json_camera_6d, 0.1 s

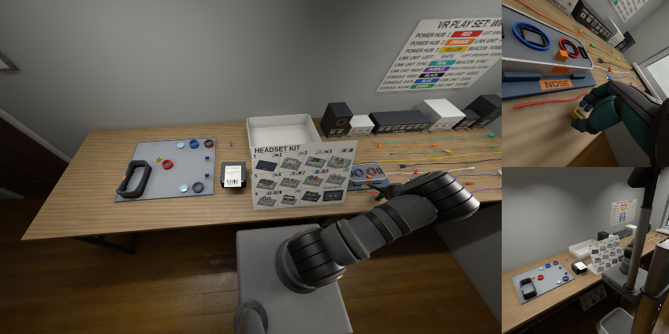R 598 139 804, 0 57 82, 80 -50 34, 24, tips 13 21 104, 18 58 105, 3 58 105. Base. Head -5 55. Camera 1540, 0 -57 -82
{"arm": {"position": [0.598, 0.139, 0.804], "rotation": [-0.603, -0.656, 0.454, 0.798, -0.495, 0.344], "gripper": 0.024, "thumb": [0.013, 0.021, 0.104], "index": [0.018, 0.058, 0.105], "middle": [0.003, 0.058, 0.105]}, "base": [0.000, 0.000, 0.000], "head": [-0.089, 0.960]}

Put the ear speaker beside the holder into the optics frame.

{"arm": {"position": [0.598, 0.140, 0.807], "rotation": [-0.598, -0.656, 0.460, 0.802, -0.495, 0.335], "gripper": 0.025, "thumb": [0.013, 0.021, 0.105], "index": [0.018, 0.058, 0.105], "middle": [0.003, 0.058, 0.105]}, "base": [0.000, 0.000, 0.000], "head": [-0.089, 0.960]}
